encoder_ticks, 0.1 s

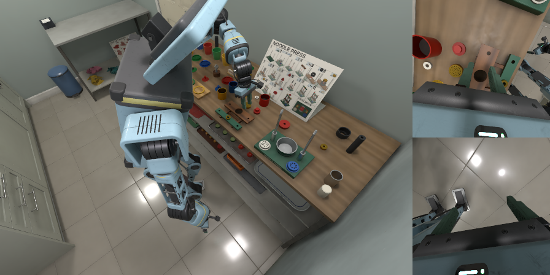R joints 19 23 -73 41 24 -21 52, 117 -300 393, 0 0 -100, -2 -100 0, 110. L joints 122 42 -117 123 -97 60 31, 416 146 961, 15 -15 -98, -77 -64 -2, 34. Torso joints 474. Base. Camera 207 -619 1716, -3 60 -80, 100 -6 -8
2263,2314,1223,2515,2321,1814,2641,110,3441,2522,717,3446,942,2730,2406,34,474,0,0,2048

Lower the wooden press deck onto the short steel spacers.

2264,2314,1223,2515,2322,1814,2640,110,3444,2528,690,3422,1009,2792,2297,34,474,0,0,2048
